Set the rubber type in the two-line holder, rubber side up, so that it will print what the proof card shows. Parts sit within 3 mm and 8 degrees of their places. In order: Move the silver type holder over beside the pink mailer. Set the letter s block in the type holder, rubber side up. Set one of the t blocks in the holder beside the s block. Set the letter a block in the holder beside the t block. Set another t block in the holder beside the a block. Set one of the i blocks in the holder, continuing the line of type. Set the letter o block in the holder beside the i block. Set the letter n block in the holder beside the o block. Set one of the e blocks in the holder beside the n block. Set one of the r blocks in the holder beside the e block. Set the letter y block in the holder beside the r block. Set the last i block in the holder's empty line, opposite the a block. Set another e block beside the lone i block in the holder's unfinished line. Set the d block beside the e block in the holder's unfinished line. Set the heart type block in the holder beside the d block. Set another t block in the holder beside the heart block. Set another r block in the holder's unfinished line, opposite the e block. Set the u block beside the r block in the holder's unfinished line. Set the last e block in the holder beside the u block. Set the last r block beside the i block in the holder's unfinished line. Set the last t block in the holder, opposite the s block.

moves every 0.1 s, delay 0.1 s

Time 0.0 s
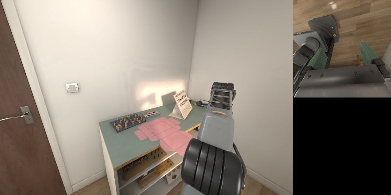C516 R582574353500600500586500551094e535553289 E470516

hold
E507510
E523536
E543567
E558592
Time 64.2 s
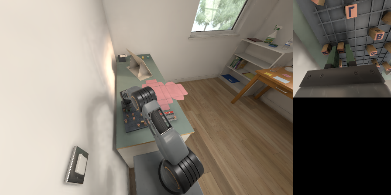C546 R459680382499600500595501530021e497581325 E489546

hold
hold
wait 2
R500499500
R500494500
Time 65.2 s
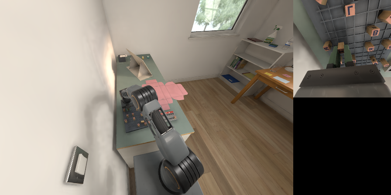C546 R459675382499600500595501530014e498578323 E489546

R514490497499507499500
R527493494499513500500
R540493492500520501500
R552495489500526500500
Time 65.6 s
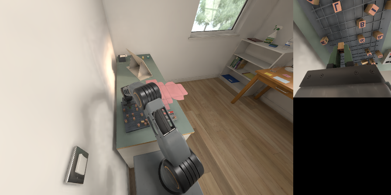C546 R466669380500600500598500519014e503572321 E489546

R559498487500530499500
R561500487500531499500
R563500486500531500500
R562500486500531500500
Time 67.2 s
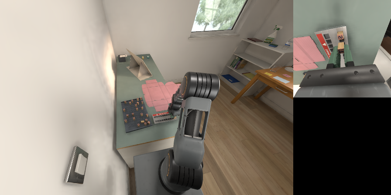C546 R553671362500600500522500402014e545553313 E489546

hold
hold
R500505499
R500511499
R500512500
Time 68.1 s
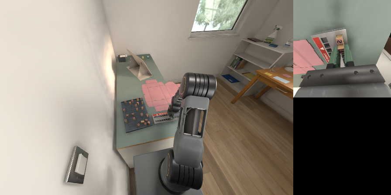C546 R553678362500600500522500402014e545557317 E489546

R500508499
R500506499
hold
hold
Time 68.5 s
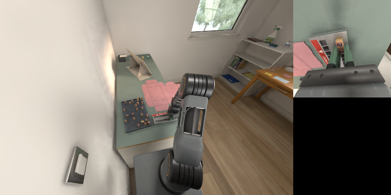C546 R553680362500600501522501402014e546558318 E489546

R500500500499500501510
R500500500499500501507
R500500500500500500500
R499500500
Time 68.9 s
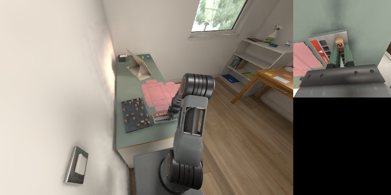C546 R553680362499600500522500402022e546558319 E489546

R500494500
R500485500
R497483500500498500500
R491488499500495500500
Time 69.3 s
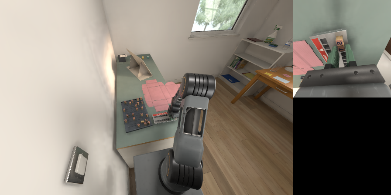C546 R553677362500600500522500402021e545556316 E489546

R480493498500488500500
R466493497500480500500
R453494496500474500500
R443497494500468500500
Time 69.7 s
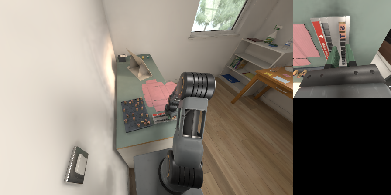C546 R542672361500600500544500410021e538553313 E489546

R438499494500464500500
R436500494500463500500
R436500494499463500500
R437501494499464501500
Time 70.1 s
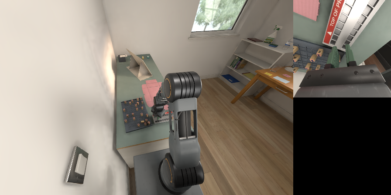C546 R518672358501600501580500440021e528552311 E489546

R436501494500463501500
R435501494500463501500
R436502494500464501500
R436505494500463501500
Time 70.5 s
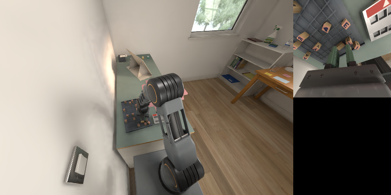C546 R488672355500600500600500497021e511556310 E489546

R440506494500466500500
R448507495500471500500
R460506496500477501500
R475504498500485501500
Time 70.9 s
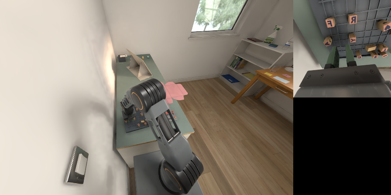C546 R465674352501600500592499540021e501561309 E489546

R487502499500492500500
R495501500500497500500
hold
hold
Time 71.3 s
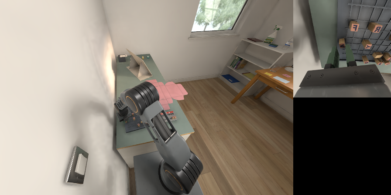C546 R458675351501600500584499554021e497563309 E489546

R502501501
R503503501
R502506501
R501509500
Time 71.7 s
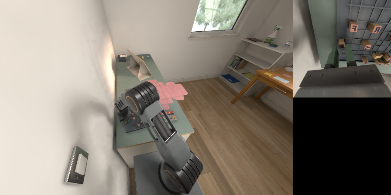C546 R459676351500600500584500554021e497564310 E489546

R500510500
R500509500500500500488
hold
hold
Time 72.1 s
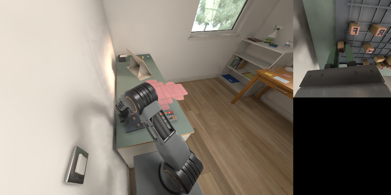C546 R459680351500600500584500553021e496566311 E489546

hold
hold
hold
hold
hold
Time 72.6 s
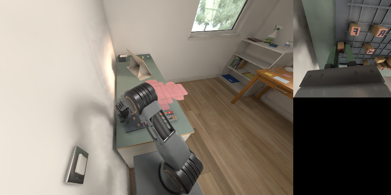C546 R459680351500600500584500554019e496566311 E489546

hold
hold
hold
R500495500
R500488500
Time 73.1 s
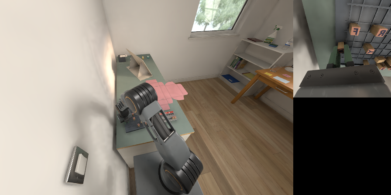C546 R459679351500600500584500553014e496566311 E489546

R500480500
R501475500
R507481501499504500500
R517489502499510500500
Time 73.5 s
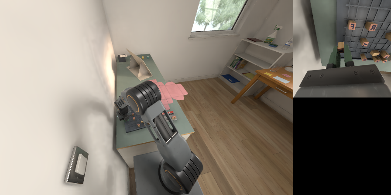C546 R460671352500600500586500552014e499561308 E489546

R532493503500520500500
R546494504500528500500
R558496506500535500500
R565499507500540500500
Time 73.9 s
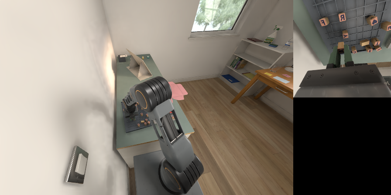C546 R479668354499600500599501514014e510555308 E489546

R568500506500541500500
R569500506500541499500
R569500507500542499500
R569501507500542499500
